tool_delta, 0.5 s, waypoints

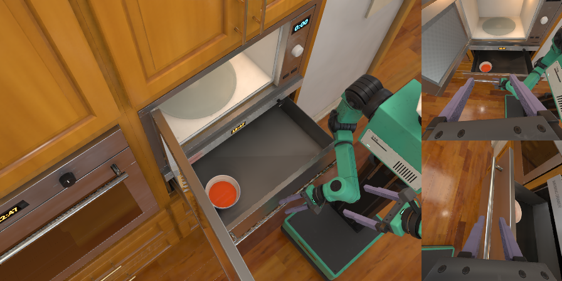R 229 1387 447, -72 70 -3, -52 -51 69, 32. L 348 960 321, -53 66 54, 70 -2 72, 80. Camera 2362, -3 88 47, 100 4 0

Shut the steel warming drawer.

R498494555501498499501 L501500501500500500500
